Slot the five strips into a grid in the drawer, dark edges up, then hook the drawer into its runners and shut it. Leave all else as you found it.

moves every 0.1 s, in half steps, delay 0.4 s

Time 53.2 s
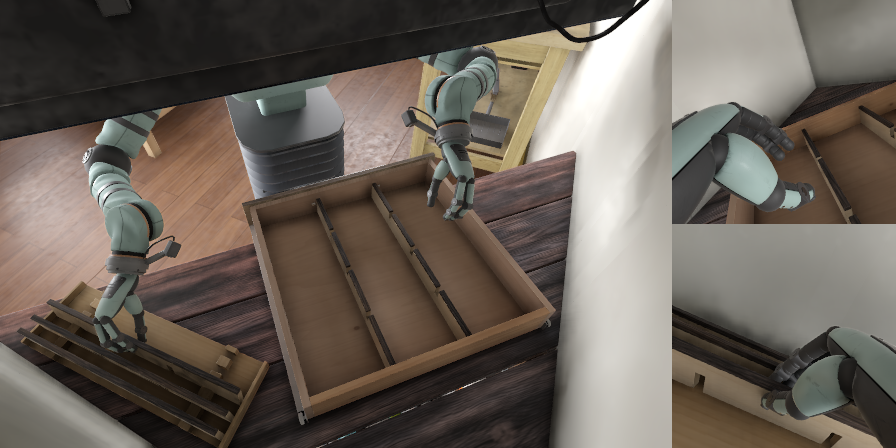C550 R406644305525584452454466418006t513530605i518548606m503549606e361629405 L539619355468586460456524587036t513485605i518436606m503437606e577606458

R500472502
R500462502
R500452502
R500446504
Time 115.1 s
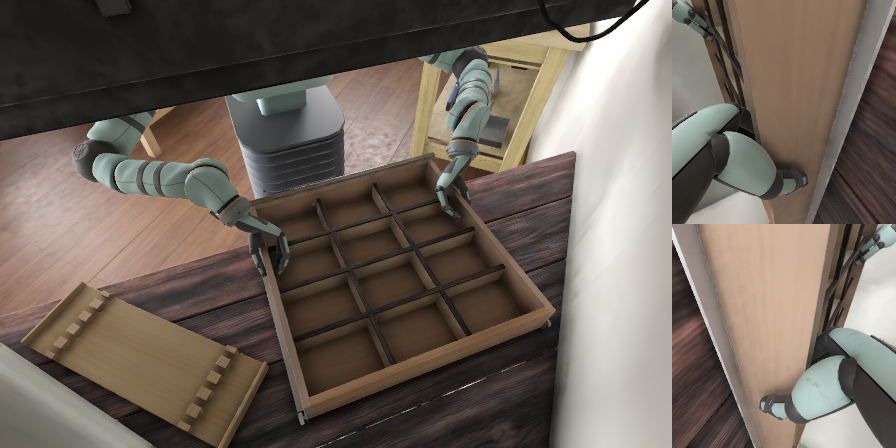C550 R459646341509564423597511521010t513526605i518549607m503549606e365619394 L559646377541564435589489545010t513472605i518450606m503449605e581617484

R498492504 L500492502t504469484
R498484504 L498486502t504469484
R498476504498500500500 L498478504498500498500
R498466506496500498500 L498468504496500498500
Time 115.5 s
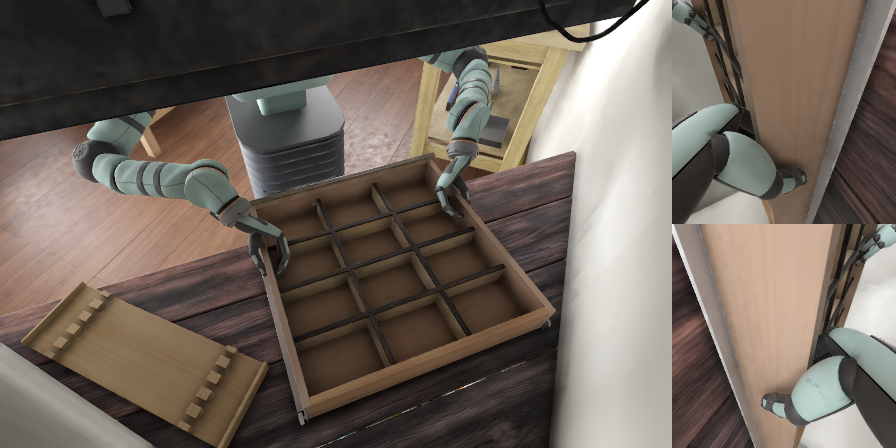C550 R459646341509564423597511521006t513529604i517547605m504548605e365619394 L559646376541564435589489545007t513471604i519451605m503451605e581617484

R496460508492502496500 L496460508492500496500
R492454514490502496500 L492458512490500496500
R485458518490500496500 L483458519490500496500
R477468521492500496500 L475464521492498496500
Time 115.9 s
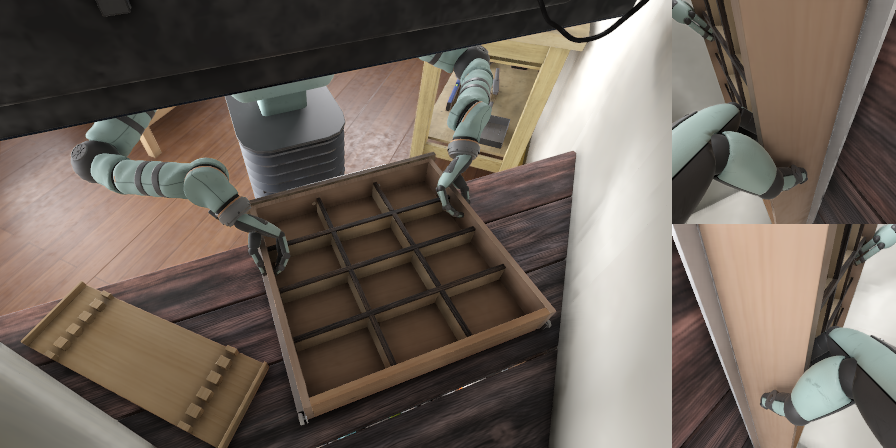C550 R459644340509564423597512521006t514529604i517548605m503548605e365618394 L559645376541564435589489545006t514470604i519451605m505451605e582616484

R469478523492502498500 L467474523494498496500
R463484523t500531484e471502523 L463482525494500498500
R461484525496500498500e469498525 L461484525
R461484525e467490523 L461484525496498498500
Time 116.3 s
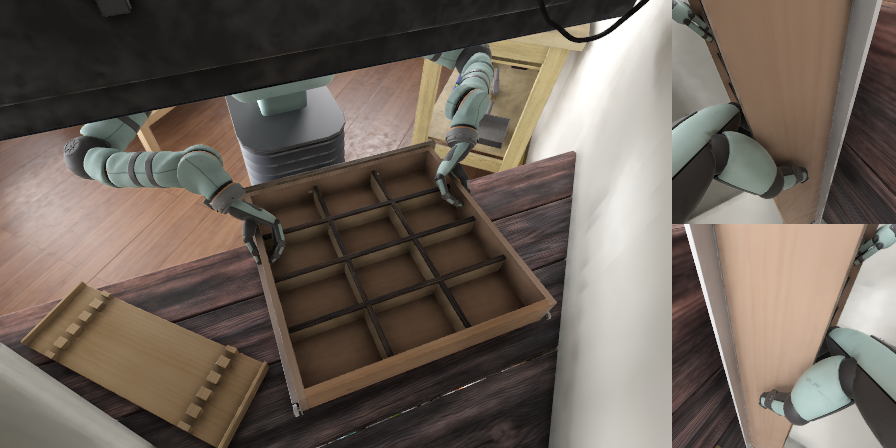C550 R457637342511559420597511521006t515529604i517547605m503548605e362616395 L557638378542559431589490545006t515470604i519451605m505451605e583614486

R463486525496502498500e471486521 L463486525496498498500
R469488523e473490521 L467486521496500498500t500470484m499510495
R476488517496502500500e482492515 L476488517
R486490512e490496506 L484490512
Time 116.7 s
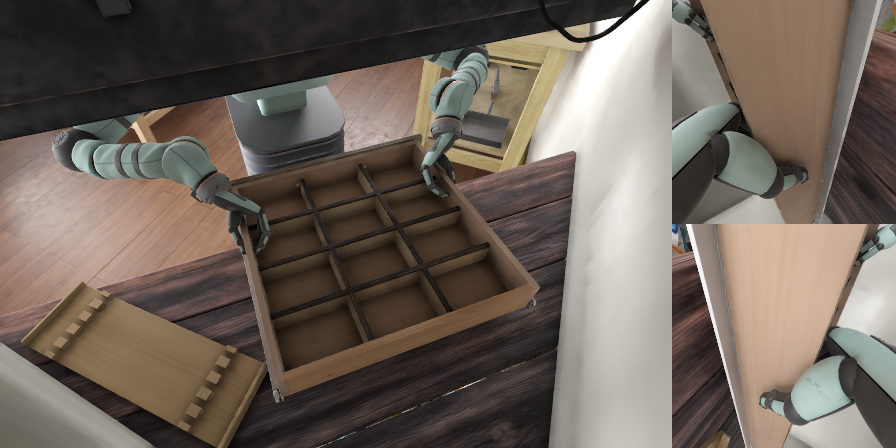C550 R449635347512556418597510521006t515529604i517547605m503548605e355615400 L549635382543557429588490546006t515470604i519451605m505451605e582616488

R494490508e498500502
Re502502498 L496492506
Rt499530484
R498492506
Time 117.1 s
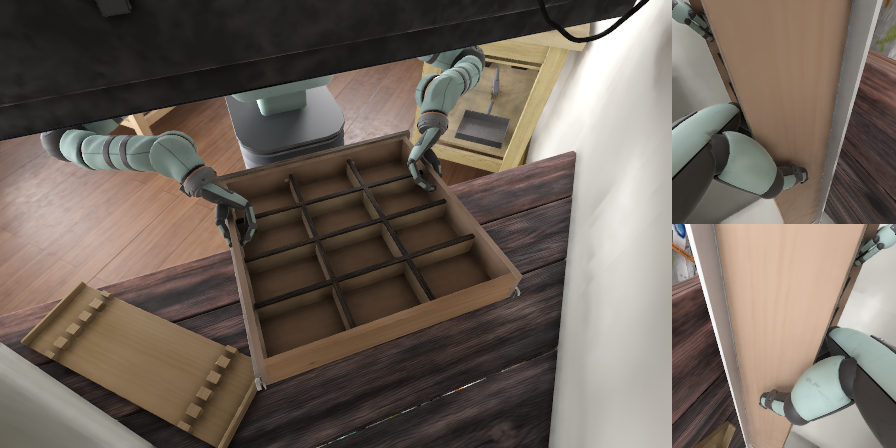C550 R444634350511555417597510520006t515529604i517547605m503548605e348612405 L543634385543555428588490546006t515470604i519451605m504451605e581619489

hold
B495500500
B485499500
B474498500
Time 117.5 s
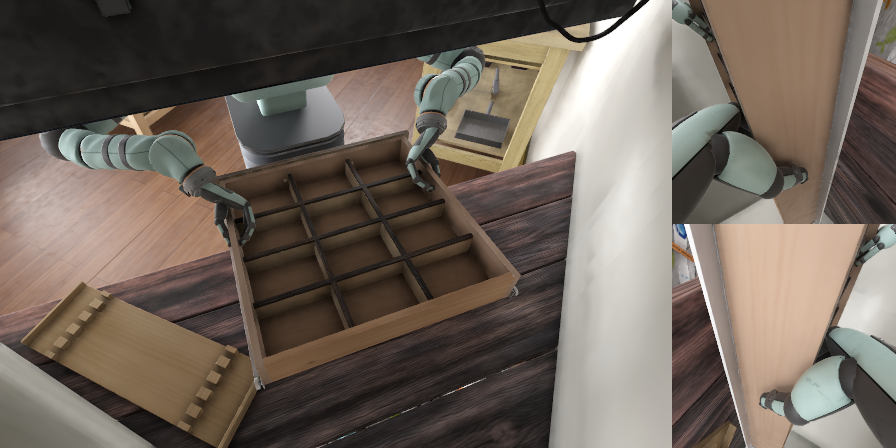C550 R443634350511555417597510520006t515529604i517547605m503548605e347611405 L543634386543555429588490546006t515470604i519451605m503451604e581619489

L492484516496498498500 B464498500
B455498500
B448497500
Rt498530484i499480490 B442497500
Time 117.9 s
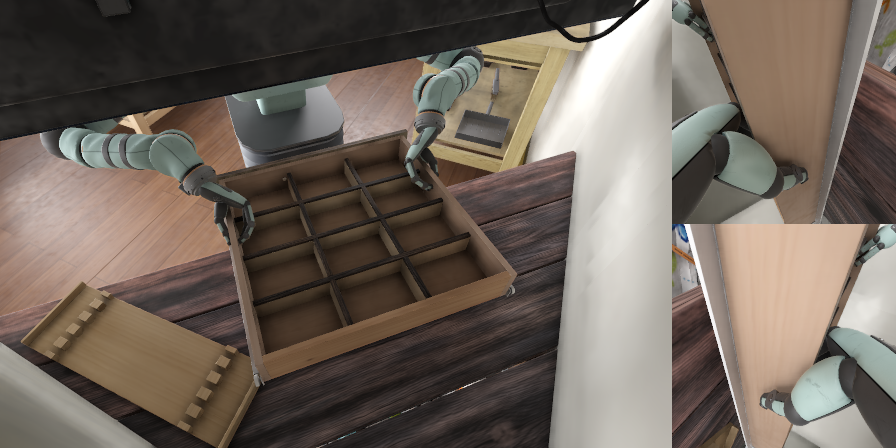C550 R442635353511555417597510520006t514529604i517547605m503548605e346611408 L542635388543556429589490546006t515470604i519451605m503451604e580619491

L498492502t499470484 B438497500
B435496500
B434496500
Ri497481490 B435497500
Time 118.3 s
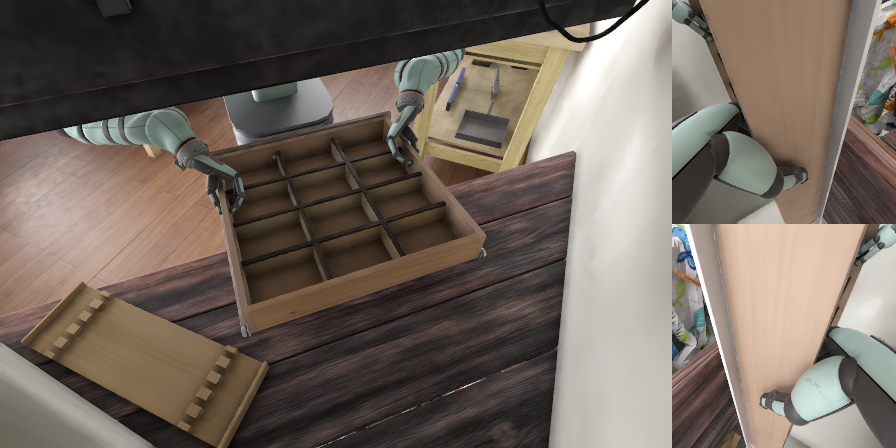C550 R434634374511555417597510520006t514529604i517547605m503548605e339611426 L533634409543555428588490546006t515470604i519451605m503451604e572619509

B437497500
B442497500
B448497501
B456497501
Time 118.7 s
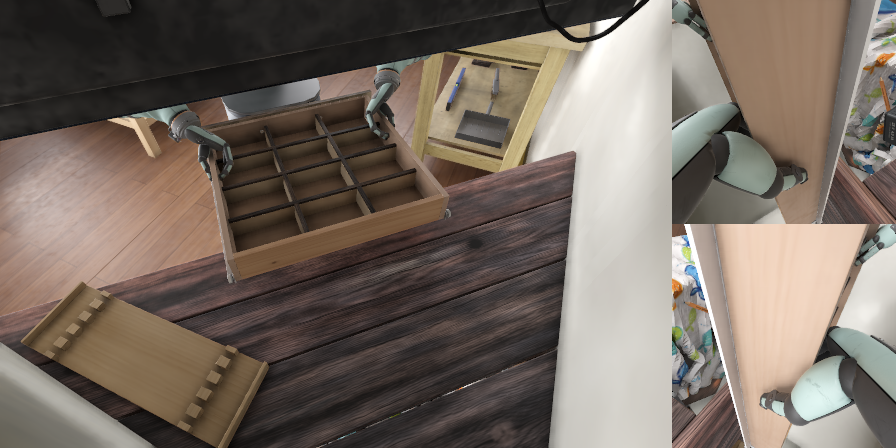C550 R422634400511555417597510520006t514529604i519547605m503548605e328611452 L522634435543555428588490546006t515470604i519451605m503451604e561619535

B464498500
B474499499
B484499500
hold
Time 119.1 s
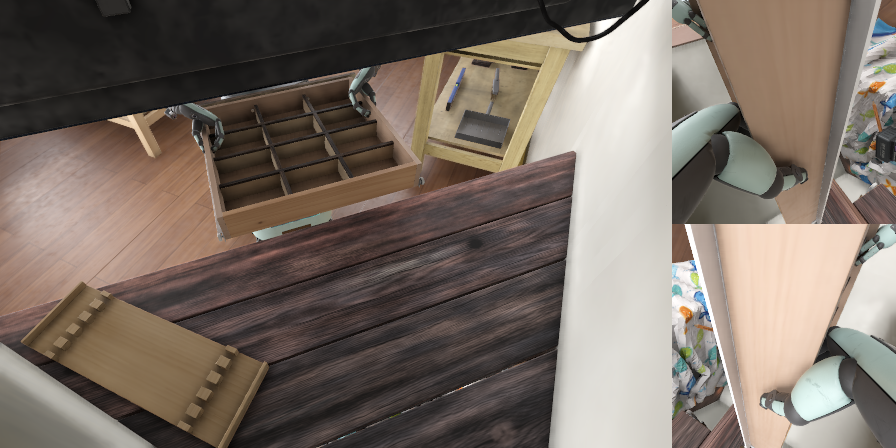C550 R413634423512554417597510520006t514529604i519547605m503548605e318612475 L513634459543555428588491546006t515470604i519451605m503451604e551619559

Lt498470484
hold
hold
hold
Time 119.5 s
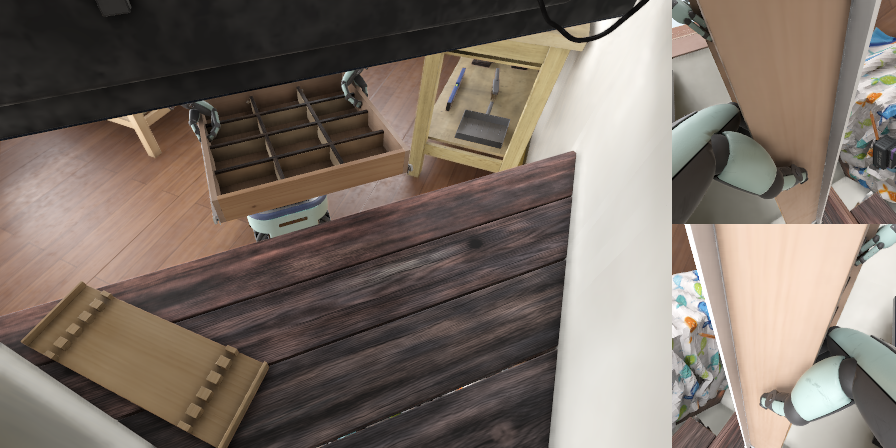C550 R409634433512554417597510520006t514529604i519547605m503548605e314612487 L509634468543555428588490546006t515470604i519451605m503451604e547619570

Rt497530484
hold
hold
hold
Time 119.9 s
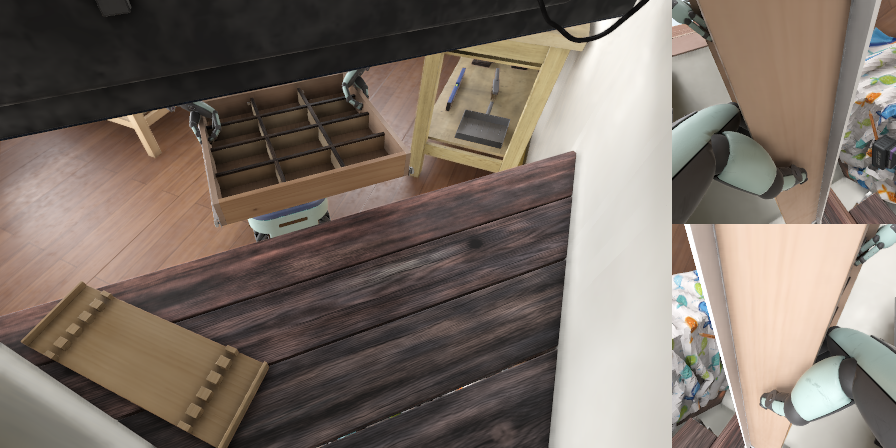C550 R410634431511555417597510520006t514529604i519547605m503548605e313612487 L509635467543555429588490546006t514470604i519451605m503451604e547619571

hold
R498492508500500500500 L496492508500500500500
R498504508e500496490 L496504506e512488494
R498524506e497504482 L498524504e522490489
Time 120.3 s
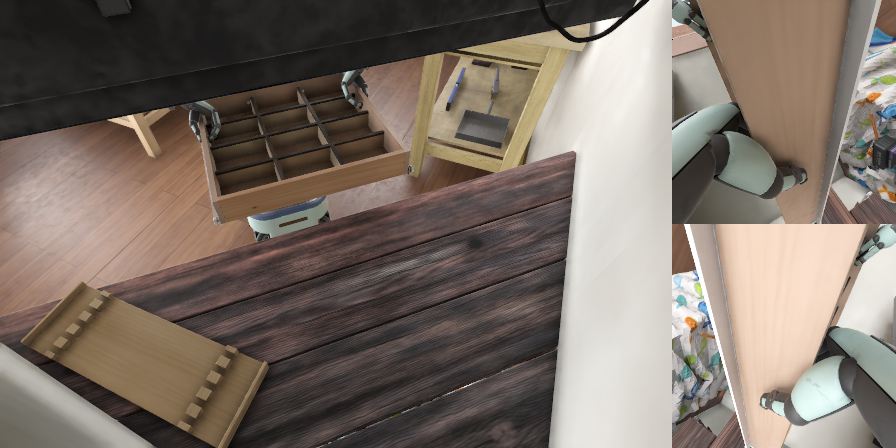C550 R409634432511555417597510520006t514529604i519547605m503548605e313612487 L509634467543555429588491546006t514470604i519451605m503451604e547619571

R500542504e497520478 L500540502e524506487
R500544502e499526478 L500544502e522516485
R500536504e497526480 L498536504e520516485
R498522508e497522480 L496522508e518512485
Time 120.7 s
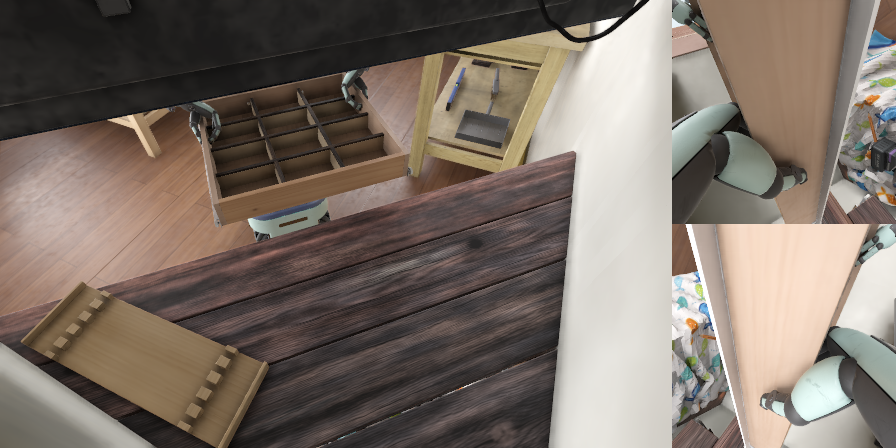C550 R409636432512555417597510520006t514528604i519547605m503548605e313611486 L509637468543556429588491546006t514470604i519451605m503451604e548618571

R496504510e498508484 L496504510e516502488
R496488508e502500490 L496488508t497470484e508496492
R498484508e504498496 Le500496494
Re506502498
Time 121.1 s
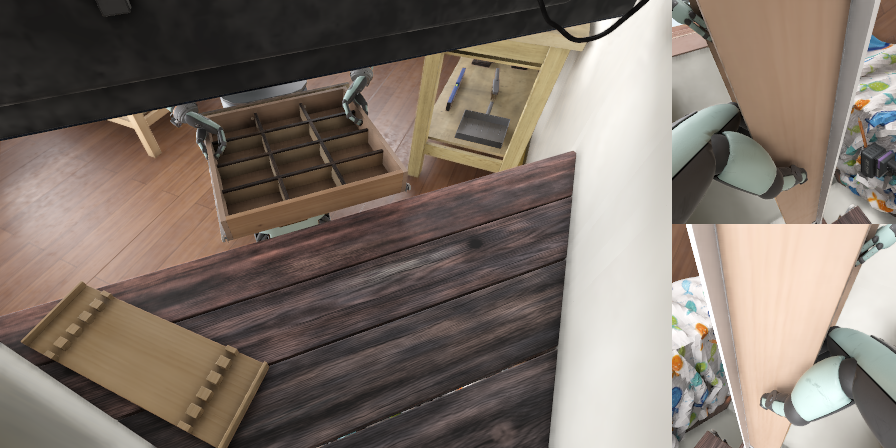C550 R410648432512555418597510520006t514528604i519547605m503548605e312616483 L509648467543556429588490546006t514470604i519451605m503451604e552620569

R498494506
hold
L498494504
R498488506 L498488506
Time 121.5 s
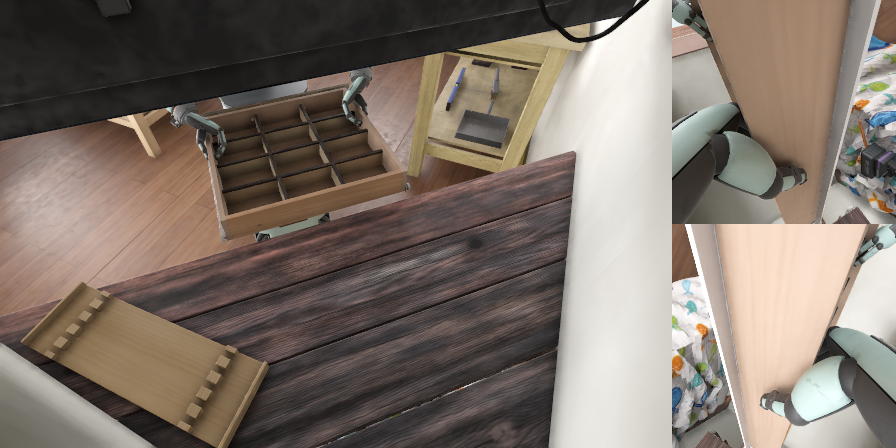C550 R409648432512555417597510520006t514528604i519547605m503548605e311617481 L509648468543556429588491546006t514470604i519451605m503451604e555619567

R498486508502500502500 L496486510500498500500
R496490510504500502500 L494490510504498500500
R496500508504500502500 L496500508504500500500
R498516506 L496516506502500500500
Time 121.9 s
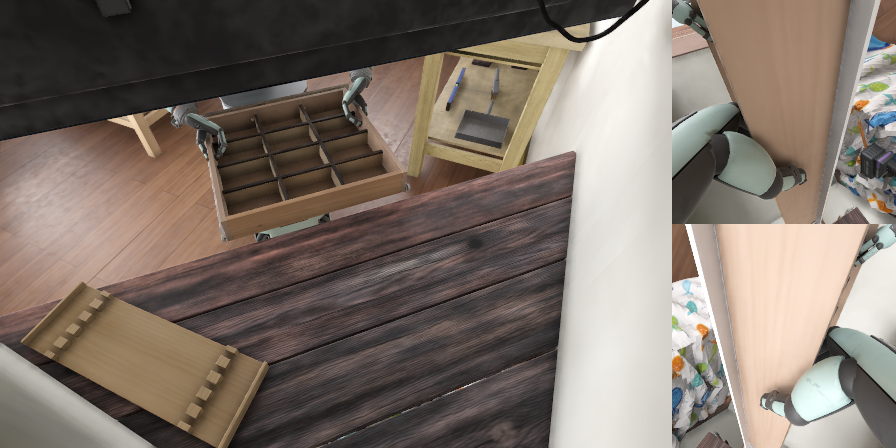C550 R409648432512555417597510520006t514529604i519547605m503548605e311617481 L509649467543556429588491546006t513470604i519451605m503451604e555620567

R500530504 L498530504
R500536504500502502500 L498536502500498500500
R500536504 L498536502
R500534500500500500500t496531484m501489494 L500534500
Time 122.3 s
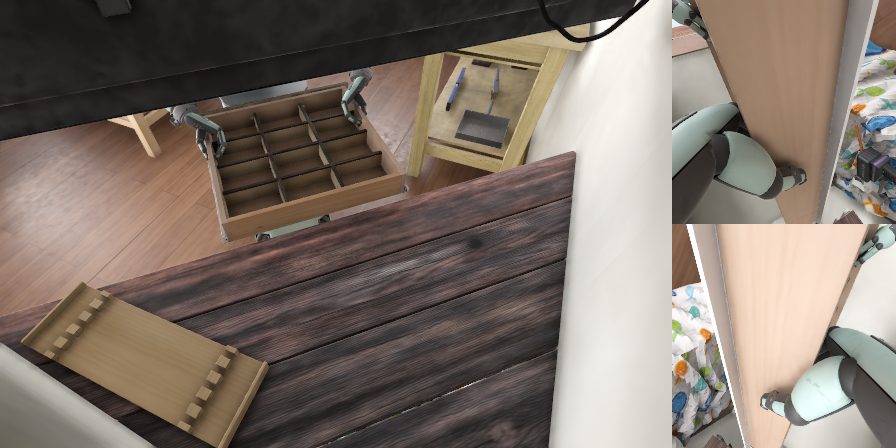C550 R409649433512558419597510521006t514529604i519547605m503548605e311615481 L509650468542558431589490545006t513470604i519451605m503451604e555618567

R502530498 L500530498
R504522494 L502522494
R504512494 L502512492
R502502496 L502502494
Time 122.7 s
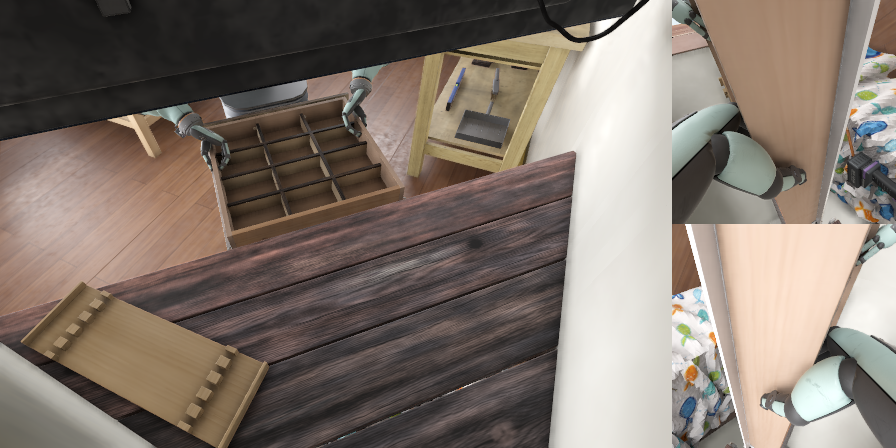C550 R409659432511559420597510521006t514528604i519547605m503548605e312622482 L509659468542559431588490546006t513470604i519451605m503451604e553625567

R500496500 L500496500
L498492504
hold
hold
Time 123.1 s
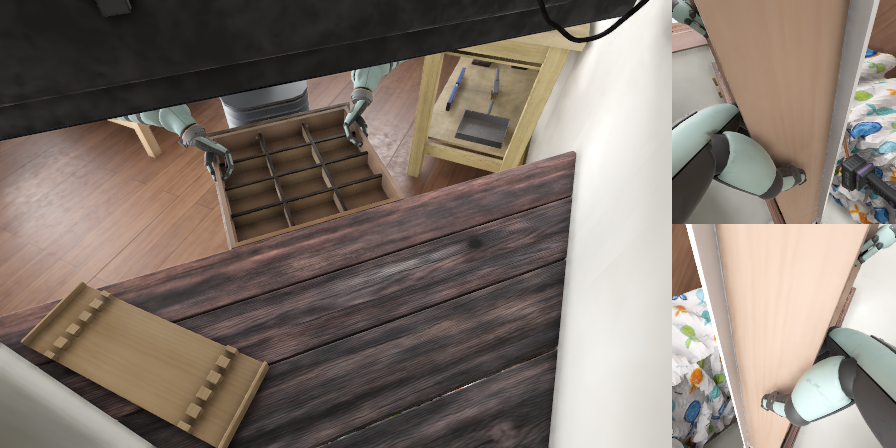C550 R410665429511559420597510521006t513529604i519547605m505548605e314627482 L510666465542559431588490546006t513470604i519451605m503451605e552630567

R500492500498500500500 L500492500
R502492496496500500500t499531484i497480490m499490495 L500492494496500498500
R504490492 L502490488
R506490488 L504490486
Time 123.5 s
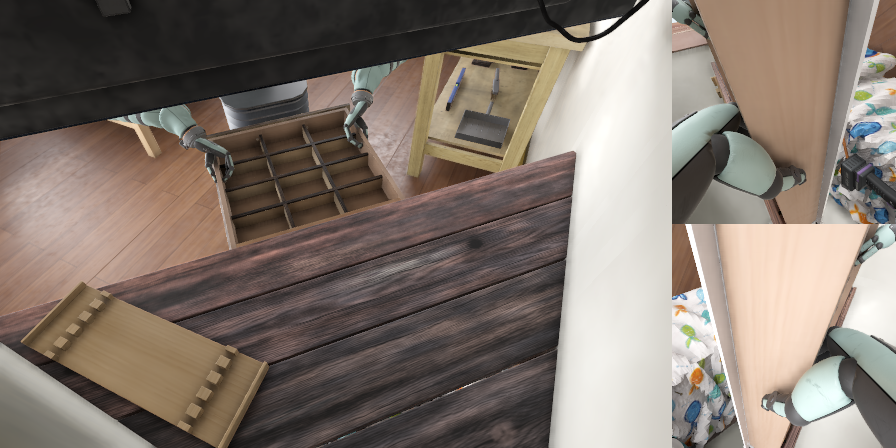C550 R410666429511559420597510521006t513529604i519547605m505548605e314628482 L510666465542559431588490546006t513470604i519451605m503451605e551630566

R508490486m501489494 L506490486
R508488486 L506488486
R506488488 L504488486
R504488488 L504488486
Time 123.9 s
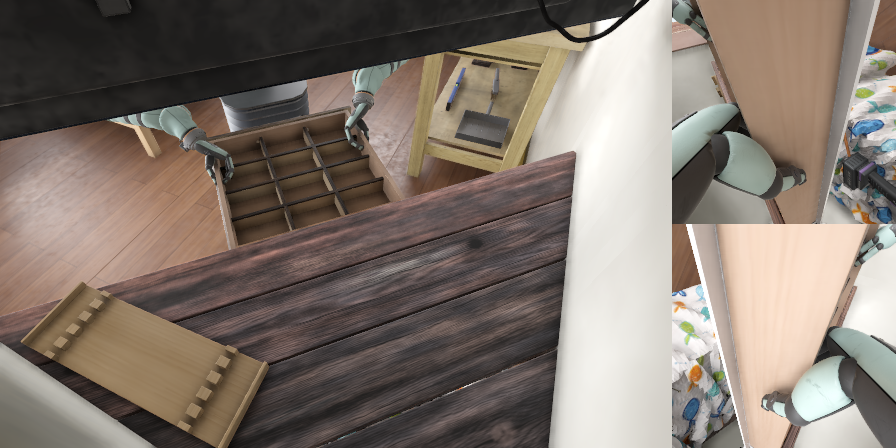C550 R411666426511558419597510521006t512529604i519547605m503548605e315628481 L511666462542559431589490545006t513470604i519451605m503451604e551631565

R504488488 L504488488
R506488490 L504488490
R506488490500502500500 L504488490
R504486490 L504486488500498500500
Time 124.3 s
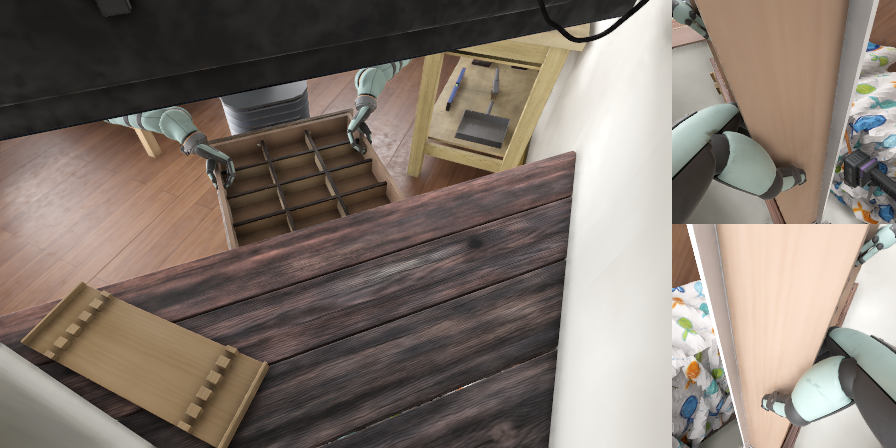C550 R413666422511558419597510521006t513529604i519547605m504548605e317628478 L512666458542559431589490545006t513470604i519451605m503451605e551630562

R504484490502500502500 L504484488502498500500
R504484490 L504482490502500500500
R506482488502500502500 L504484490502500500500
R506482488 L504484488
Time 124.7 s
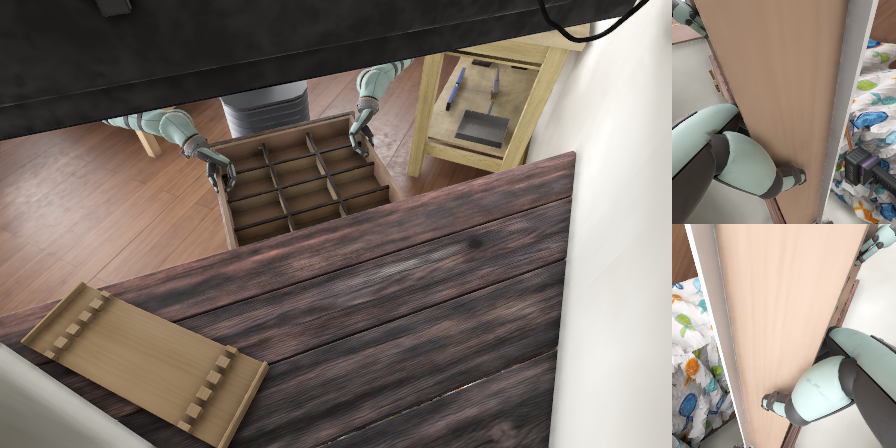C550 R414665418511558420597510521006t513529604i519547605m504548605e320628476 L514666454542559431589490545006t513470604i519451605m503451605e551630559

R504486490502500502500 L504484488500498500500
R504486490 L504484490i497522488
R504486490 L504486490500500498500
R504490492 L504490490
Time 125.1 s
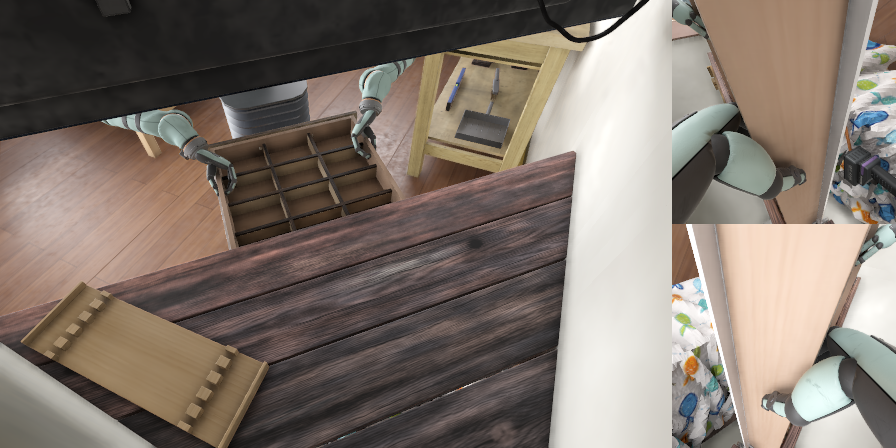C550 R415664414511561421597511521006t513529604i519547605m504548605e322625473 L515665450541561432589490545006t513470604i519451605m503451605e551628555

R504490492t500531485m500489495 L502492490
R504492490496502500500 L502492490496498498500
R504494490 L504494490
R506496490496500498500 L504496488496500496500
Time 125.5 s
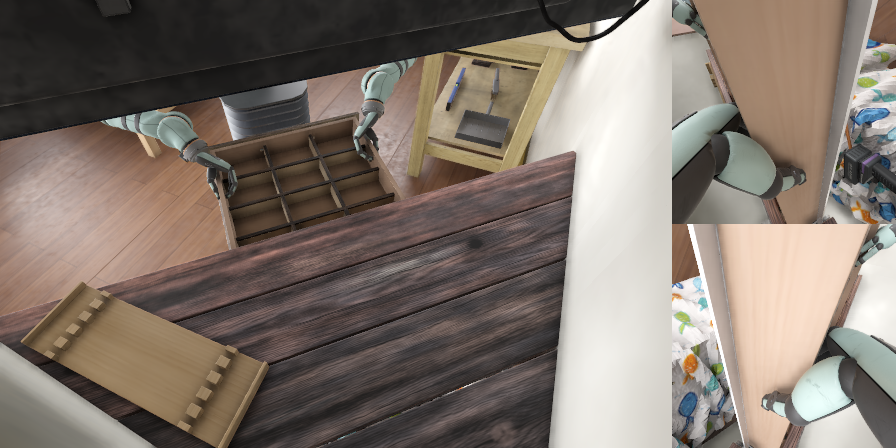C550 R417664411511562422597511522006t513529604i519547605m504548605e324624471 L516664447541562433589490545006t513470604i519451605m503451605e551627552

R508498486494500498500 L506498484494500496500
R507500482 L505498482494498498500
R507500482494500500500 L505500482494498496500
R506498484494500498500 L506500484494500496500
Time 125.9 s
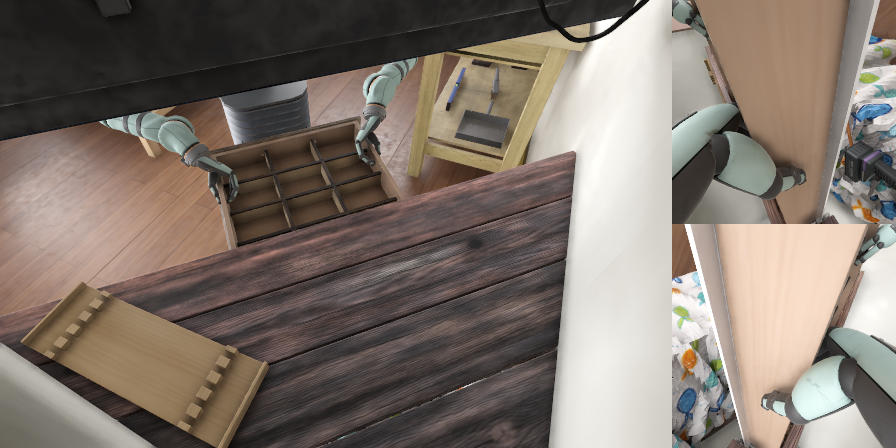C550 R418665407510561421597511521006t513529604i519548605m505548606e326625470 L518665443541561433589490545006t513470604i519451605m503451605e550627549

R504496490 L504498490
R504494496496502500500t501531483 L502494494496498498500
hold
R498490506498500500500
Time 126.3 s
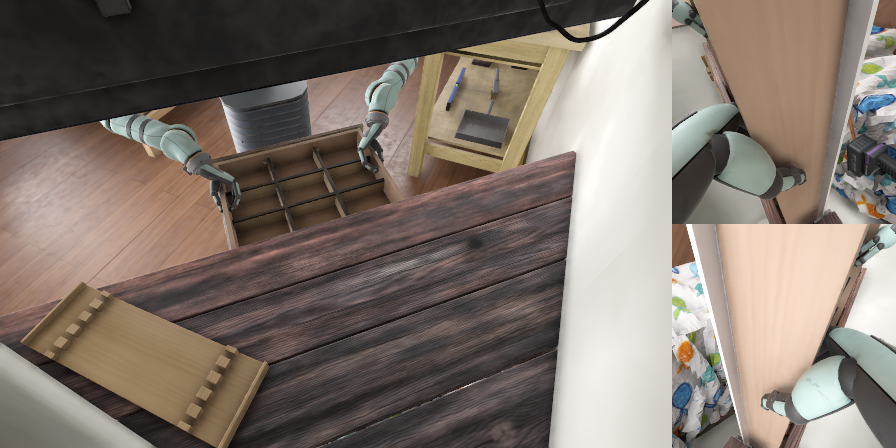C550 R420667402511558419597511521006t513529604i519548605m505548606e329627468 L520667438542558431588490546006t513470604i519452605m503451605e548630546

R498488506
hold
L498488504
R502490500 L500488498
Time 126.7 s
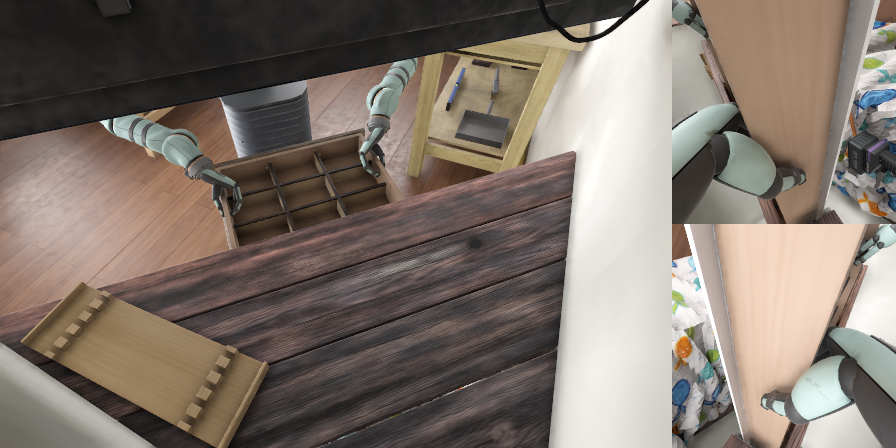C550 R421668400511557418597510521006t513529604i519548605m505548606e331629468 L520668436543557430588490546006t513470604i519451605m503451605e547631545

R504490490 L502490490
R509490476498500500500 L507490476496500498500
R515490464 L513492462
R521492449496502498500 L518492447
R522492439 L520492437
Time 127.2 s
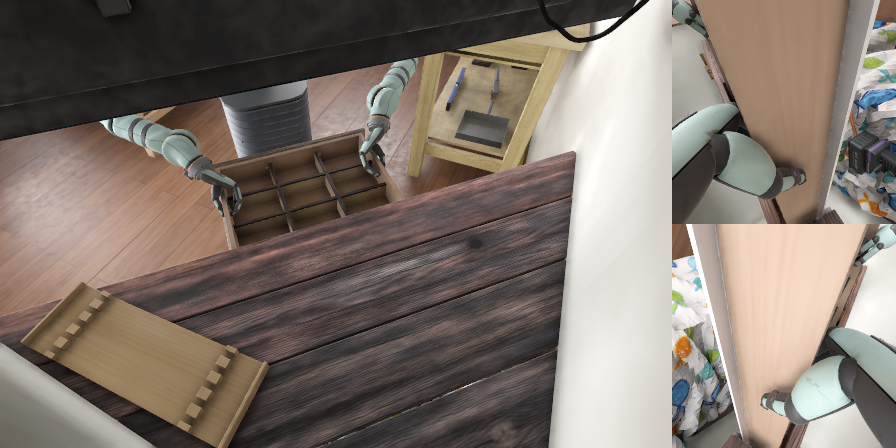C550 R421668399512557418597510521006t513529604i519548605m505548606e332628467 L521668435542557430588491546006t513470604i519452605m503451605e547630544

R524492435 L522490433496498496500
R524488435 L522488435
R520488445496500500500 L518488445
R517488457 L515488456
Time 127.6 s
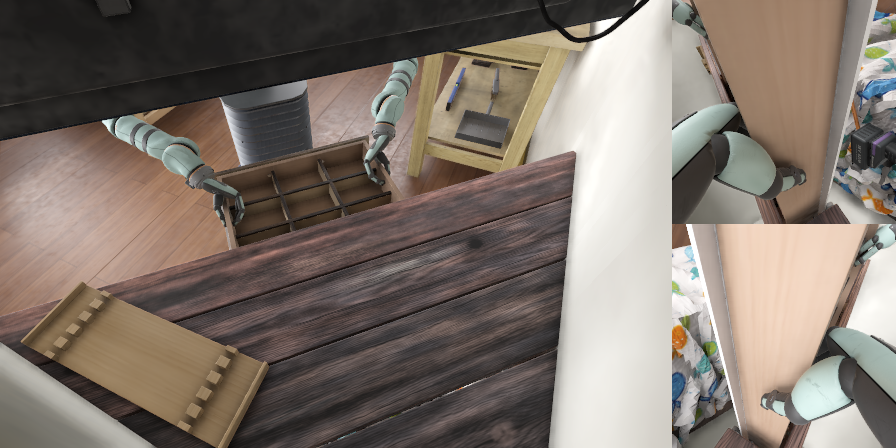C550 R424669390512556418597510521006t513529604i519548605m505548606e338627463 L524669426542557429589491546006t513470604i519452605m503451605e545629537

R511488474 L509488472
R506494486t500524490i498484493m499491496 L504492486t499476489i497517492m501507497
R502496498t500508497i499494498m500497499 L500494496t499492497i499506498m500503499
Rt500499500i500501500m500501500 Lt500501500i499499500m500499500
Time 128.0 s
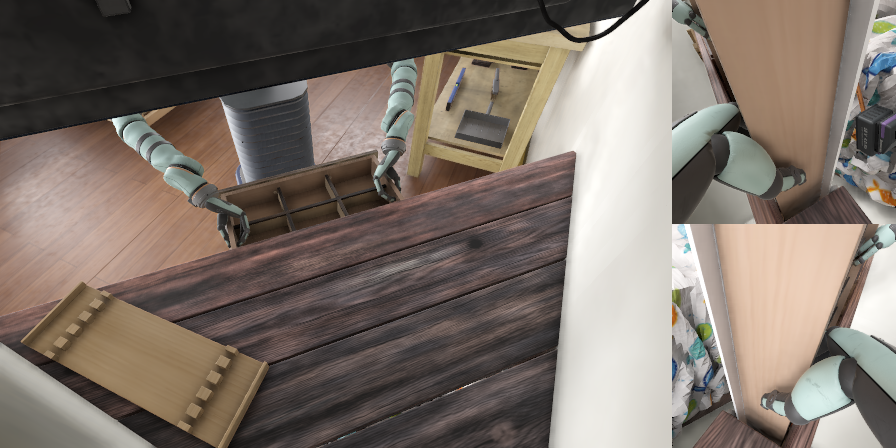C550 R429669374512555417597510521006t513529604i519548605m505548606e352624457 L529670410543556429588491546006t513470604i519452605m503451605e538626524

R498494506t500499500i500501500m501501500 Li496498500m499498500
Rt500499500i500502500m501502500 Lt499501500i499498500m500498500
Rt500499500i500502500m500502500 Lt499501500i499498500m500497500
Rt500495499i500506499m500506499 Lt499506500i499494500m500494500
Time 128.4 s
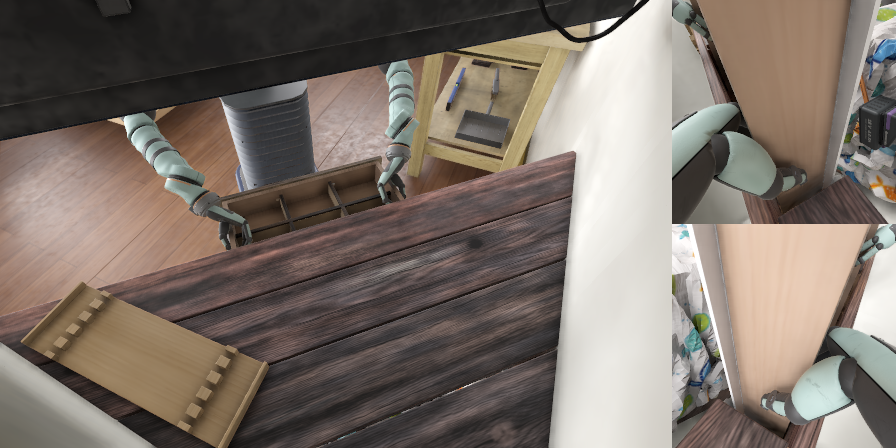C550 R431669369512554417597510521007t513528604i519548605m504548606e359626457 L531669405543555428588491546007t514471604i524452605m504451604e532627518

Rt499490499i499510499m499510499 Lt500510499i499491499m500491500
Rt499492500i499508500 Lt500511499i499493500m500494500
Rt499496500m499505500 Lt500509499
Lt500503500
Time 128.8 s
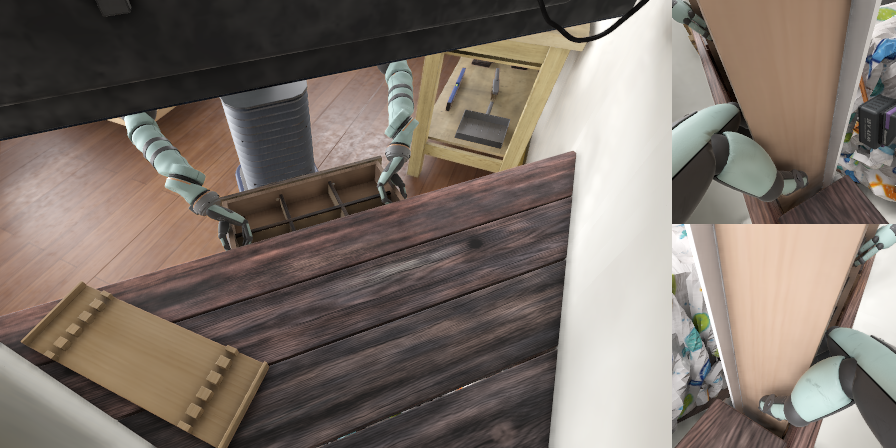C550 R431669369512554417597510520012t513526605i519551606m505551606e360626457 L531669405543555429588490546012t513473605i520448605m503448605e532627518

Lt500498500
L498490504t500497501i499500500
R498484506 L498482506
R498472508 L496472508
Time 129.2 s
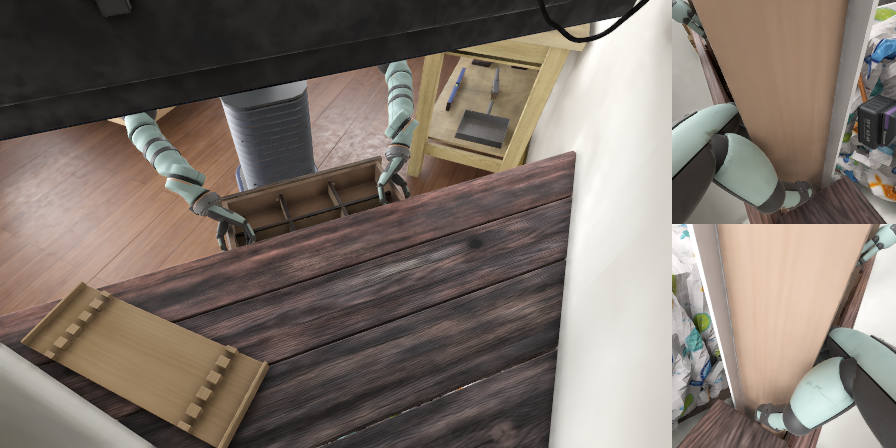C550 R431669369512554417597510520029t513518604i518559605m504560605e360626457 L531670405544555429588490546031t513484604i519441605m503441605e532627518

R498454512 L494456512t500499500
R494440516 L492442516
R491438528e466456495 L489438526
R487446544502500500500 L481446541500502502500
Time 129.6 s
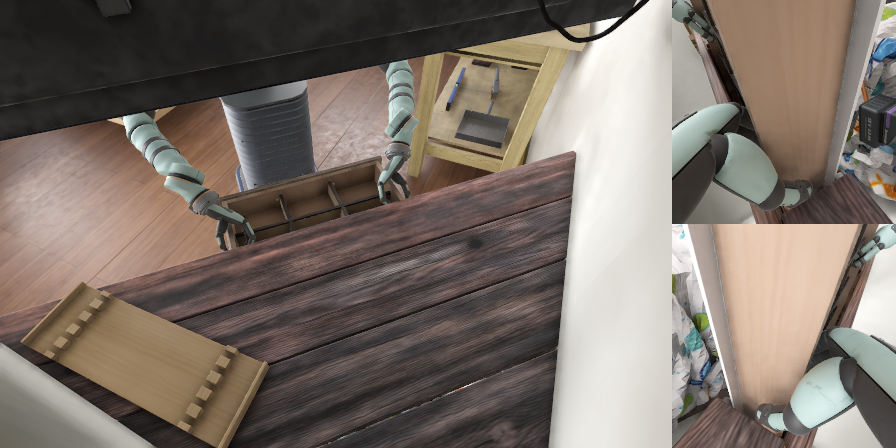C550 R431668370512554417597510520029t512518604i518559605m504560605e359626457 L531668405544555429588490546029t513482605i518441605m503441605e533626518

R482464569504498500500 L472464563
R477480589504498500500 L464480581502502502500
R473490599504498500500 L459490591504502504500
R473494599506498500500 L457494593504502504500
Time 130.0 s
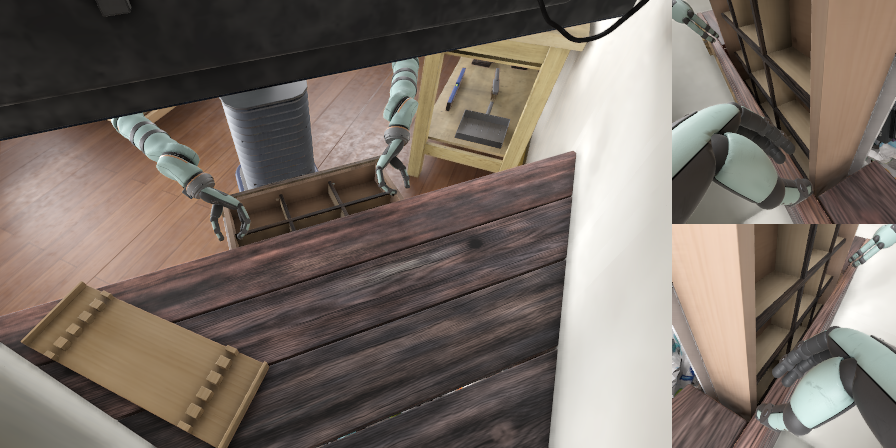C550 R430657374512554417597510520029t512518604i518559605m504560605e353618456 L529657410544555429588490546028t513481604i518441605m503441605e538620522

R473496599506498500500 L459494593504504504500
R473496601506498500500 L459494593
R475498597 L459498591504502502500
R477506589504498500500 L462506583504502504500
